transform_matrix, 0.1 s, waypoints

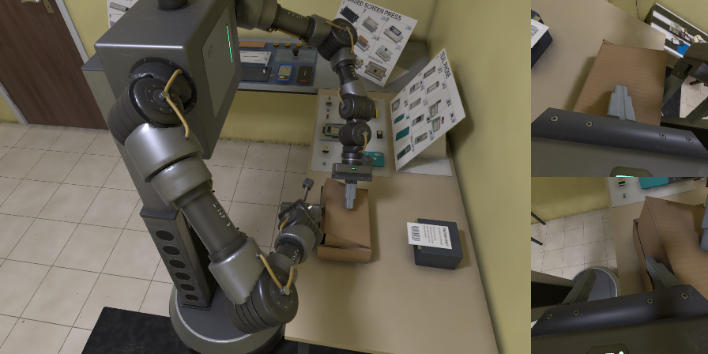R 334 -9 93, 3 71 -70, 100 0 5, 89. L 468 4 114, 1 -71 -70, -99 -12 12, 0. Base. Camera 376 -703 981, -15 67 -73, 99 16 -5
right matrix: -0.040 0.999 0.033 0.334 0.706 0.005 0.708 -0.009 0.707 0.052 -0.705 0.093; gripper: 0.089
left matrix: 0.170 -0.985 0.007 0.468 -0.690 -0.124 -0.713 0.004 0.704 0.116 -0.701 0.114; gripper: 0.000
base: 0.000 0.000 0.000

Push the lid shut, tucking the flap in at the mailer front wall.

right matrix: -0.041 0.998 0.042 0.337 0.706 0.000 0.708 -0.008 0.707 0.059 -0.705 0.093; gripper: 0.090
left matrix: 0.172 -0.985 -0.002 0.465 -0.701 -0.121 -0.703 0.004 0.692 0.122 -0.711 0.110
